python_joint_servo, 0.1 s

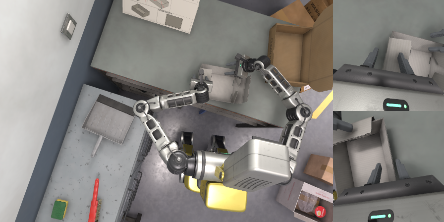R joints 83 22 -85 67 -74 66 -46, 555 -16 76, 3 53 -85, 100 -7 -1, 40. L joints 67 42 -69 121 -137 90 67, 486 135 98, 60 -3 -80, -5 -100 -1, 55. Torso joints 395. Base. Camera 197 297 1256, 7 0 -100, 11 -99 1
right.servo_j([1.453, 0.387, -1.491, 1.176, -1.288, 1.151, -0.798])
right.gripper.move(0.040)
left.servo_j([1.174, 0.734, -1.209, 2.111, -2.383, 1.565, 1.178])
left.gripper.move(0.055)
torso.move(0.395)
base.move(0.000, 0.000, 0.000)

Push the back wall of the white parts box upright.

right.servo_j([1.414, 0.371, -1.504, 1.144, -1.309, 1.116, -0.831])
right.gripper.move(0.032)
left.servo_j([1.172, 0.734, -1.218, 2.104, -2.387, 1.570, 1.173])
